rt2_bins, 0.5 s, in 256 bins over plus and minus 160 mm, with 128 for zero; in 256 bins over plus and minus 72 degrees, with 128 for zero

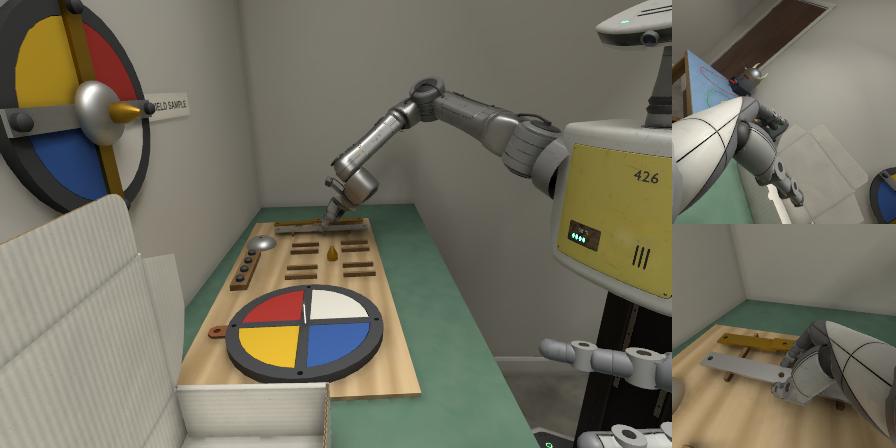R 476 -668 32, 54 -18 -82, -31 -95 0, 14, tips 15 29 134, 16 71 135, 7 47 72, -11 44 64. L 538 296 250, 81 -59 2, -58 -81 -9, 104, tips 9 10 133, 25 -112 135, 6 -113 135, -11 -113 131. Base. Camera 747 447 452, -26 -90 -34, -96 29 -4

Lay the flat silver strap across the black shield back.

0 129 129 128 128 128 128 255 128 128 128 128 128 128 128 129 125 128 130 126 128 128 128 128 128 128 0 128 128 128 128 128 128 128 128 128 128 128 128 128 128 128
